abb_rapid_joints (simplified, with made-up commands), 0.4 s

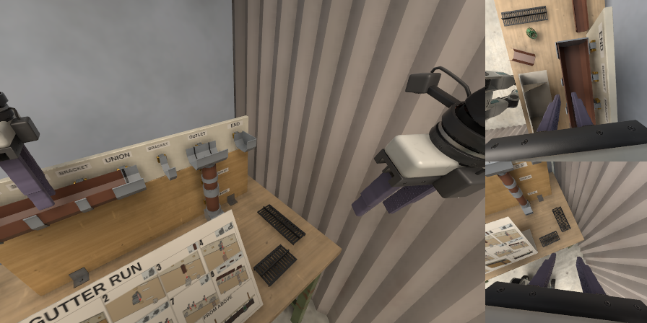R joints 104 70 -72 131 97 -101 62, 386 -278 396, 35 0 -94, -1 -100 0, 52. L joints 115 55 -100 83 -77 101 -31, 498 360 379, 1 0 -100, 86 50 1, 29. Torso joints 388. Base. Camera 159 -10 658, 83 -9 -54, -11 -99 0
T_ROB_R: MoveAbsJ [104.3,70.0,-71.9,131.1,96.7,-100.9,61.7], v10, fine, tool0;
T_ROB_R: g_MoveTo 51.5;
T_ROB_L: MoveAbsJ [114.8,54.5,-100.1,83.1,-77.5,101.4,-31.2], v10, fine, tool0;
T_ROB_L: g_MoveTo 28.5;
Set_torso [388.3];
Set_base [0.0,0.0,0.0];

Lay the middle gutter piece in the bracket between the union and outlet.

T_ROB_L: MoveAbsJ [120.8,61.9,-98.7,83.0,-80.5,108.2,-38.0], v300, fine, tool0;
T_ROB_L: g_MoveTo 28.3;
Set_base [0.0,-0.1,0.0];
